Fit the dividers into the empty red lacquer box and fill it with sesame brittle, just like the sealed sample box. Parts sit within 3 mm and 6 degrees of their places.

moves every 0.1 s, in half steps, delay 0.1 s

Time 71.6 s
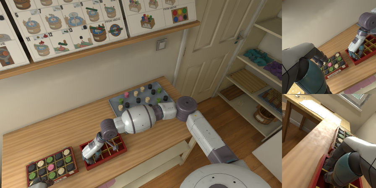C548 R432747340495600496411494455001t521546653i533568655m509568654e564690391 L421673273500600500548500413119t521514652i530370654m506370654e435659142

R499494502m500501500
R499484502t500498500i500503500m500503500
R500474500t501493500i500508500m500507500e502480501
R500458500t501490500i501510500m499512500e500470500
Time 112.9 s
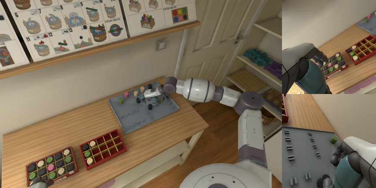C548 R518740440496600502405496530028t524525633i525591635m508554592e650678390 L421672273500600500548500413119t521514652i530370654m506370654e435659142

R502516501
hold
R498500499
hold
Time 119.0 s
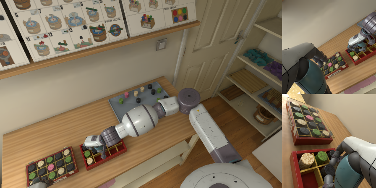C548 R432747354496600503405496530015t525533633i526582636m509555581e564671390 L421673273500600500548500413119t521514652i530370654m506370654e435658142

Rt499500500i501495498m500500499
R500502500
hold
Rt500501500i501498499
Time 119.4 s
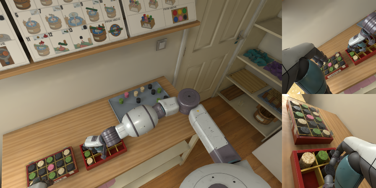C548 R432747354497600503405496530015t524532633i526582635m509555581e564673390 L421673273500600500548500413119t521514652i530370654m506370654e435659142

Rt501501500i500500501m500500501
Rt501500500i500501500
Rt500499500i499501500
Rt500498500
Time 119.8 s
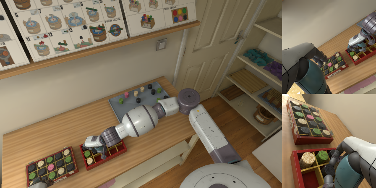C548 R432747354497600503405496530016t525532633i526583636m509555581e564673390 L421673273500600500548500413119t521514652i530370654m506370654e435659142

Rt500498500i500501500
R500498500t500494501i499505499
R500492500t500490501i499510499m500499505
R500482500t500490500i499508499m500500507e501484498
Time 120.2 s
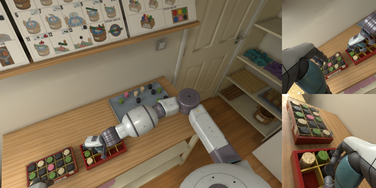C548 R432747354497600503405496530022t524528634i525586635m509555582e564672390 L421673273500600500548500413119t521514652i530370654m506370654e435659142

R501472503t500496499i500504500m500500508e505474498
R512464518t500502499m500500506 Le500500500
R526460544i500499500m500500504
R546474570m500500503e563488521
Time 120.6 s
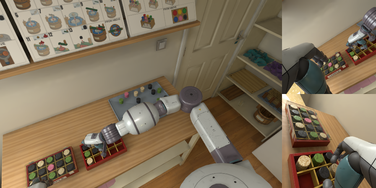C548 R433741357496600503405496530030t524523633i525592635m509554591e565668390 L421673273500600500549500413119t521514652i530370654m506370654e435658142

R553480589e574488521
R559496594e580500522
R561502596e581508520
R561502596e576508516
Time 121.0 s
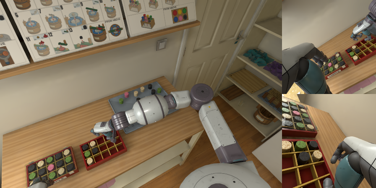C548 R445738374496600503405496530028t524525633i525592635m509554593e580667394 L421673273500600500548500413119t521514652i530370654m506370654e435659142

R561500596e575508513
R561500596e574510510
R561500596e568512508
R559500595e567510505
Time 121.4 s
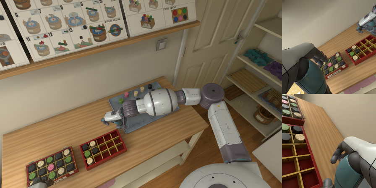C548 R457739394497600502405496530028t524525633i525592635m509554593e596669397 L421673273500600500548500413119t521514652i530370654m506370654e435659142

R558498597e557510503
R561500596e558508501
R561500596e556514501
R561502596e550518500
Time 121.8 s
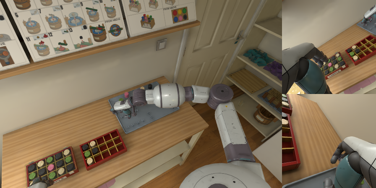C548 R470738413497600502405496530028t524525633i525592635m509554593e608671398 L421673273500600500548500413119t521514652i530370654m506370654e435659142

R558500597e546516498
R560500598e540512498
R561500596e536518498
R561498596500500500500e531520498
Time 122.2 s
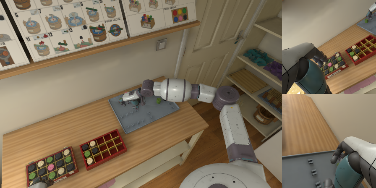C548 R482739433497600502405496530028t524525633i525592635m509554593e618675397 L421673273500600500548500413119t521514652i530370654m506370654e435659142

R561500596e525518498
R556508588e518518499
R544516574
R530528550
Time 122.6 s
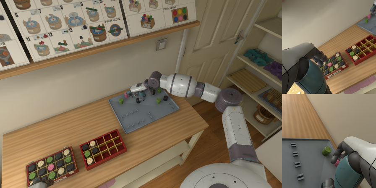C548 R494739451497600501404496529028t524525633i525592635m509554593e623678397 L421673273500600500548500413119t521514652i530370654m506370654e435659142

R515524526
R506520507
hold
R500502500
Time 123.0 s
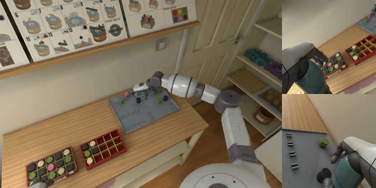C548 R498744456497600501404497529028t524525633i525592635m509554593e624683397 L421673273500600500548500413119t521514652i530370654m506370654e435659142

hold
hold
R499512502t500502500i500497500
R499524502t500504500i501495500
R500530500t500505500
